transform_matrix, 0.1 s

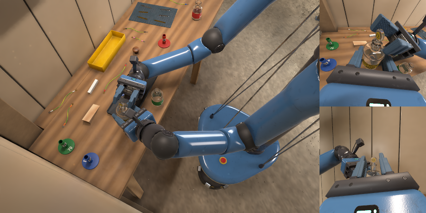R 588 207 221, 7 88 47, 97 -17 16, 37. L 598 215 155, 68 -60 -42, -66 -75 -1, 52. Base. Camera 431 532 801, 6 -48 -88, -100 -9 -2
right matrix: -0.224 0.972 0.073 0.588 -0.445 -0.169 0.880 0.207 0.867 0.164 0.470 0.221; gripper: 0.037
left matrix: 0.307 -0.663 0.683 0.598 -0.282 -0.748 -0.600 0.215 0.909 -0.009 -0.417 0.155; gripper: 0.052
base: 0.000 0.000 0.000

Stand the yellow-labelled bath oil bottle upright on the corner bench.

right matrix: -0.223 0.972 0.074 0.588 -0.442 -0.168 0.881 0.205 0.869 0.164 0.468 0.221
left matrix: 0.309 -0.663 0.682 0.597 -0.282 -0.749 -0.600 0.215 0.908 -0.007 -0.418 0.153; gripper: 0.043
